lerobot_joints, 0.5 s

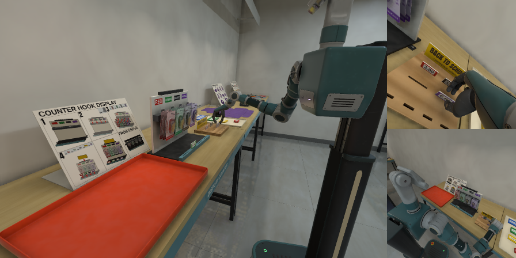R joints -5 46 31 87 50 -66 -12, 453 -575 59, 5 -2 -100, 97 -23 5, 20, tips 15 29 124, 23 64 126, 7 64 126, -10 40 66, -21 40 59. Torso joints 713. Base. Camera 394 792 400, 17 -94 -28, -98 -18 2
{"j1.pos": -4.7, "j2.pos": 45.7, "j3.pos": 31.2, "j4.pos": 86.7, "j5.pos": 49.9, "j6.pos": -65.7, "j7.pos": -11.9, "grip.pos": 21, "thumb_x.pos": 15.0, "thumb_y.pos": 29.3, "thumb_z.pos": 124.1, "index_x.pos": 23.4, "index_y.pos": 64.0, "index_z.pos": 125.7, "middle_x.pos": 6.8, "middle_y.pos": 64.3, "middle_z.pos": 125.7, "ring_x.pos": -10.1, "ring_y.pos": 40.3, "ring_z.pos": 66.0, "little_x.pos": -21.3, "little_y.pos": 39.6, "little_z.pos": 59.2, "t1.pos": 713.3, "forward.pos": 0.0, "left.pos": 0.0, "turn_left.pos": 0.0}

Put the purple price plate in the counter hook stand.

{"j1.pos": -4.6, "j2.pos": 44.5, "j3.pos": 30.5, "j4.pos": 85.0, "j5.pos": 49.8, "j6.pos": -63.5, "j7.pos": -13.2, "grip.pos": 20, "thumb_x.pos": 15.1, "thumb_y.pos": 29.0, "thumb_z.pos": 124.9, "index_x.pos": 23.4, "index_y.pos": 64.1, "index_z.pos": 125.7, "middle_x.pos": 6.8, "middle_y.pos": 64.5, "middle_z.pos": 125.8, "ring_x.pos": -10.2, "ring_y.pos": 40.3, "ring_z.pos": 65.8, "little_x.pos": -21.0, "little_y.pos": 39.6, "little_z.pos": 59.3, "t1.pos": 713.3, "forward.pos": 0.0, "left.pos": 0.1, "turn_left.pos": 0.0}
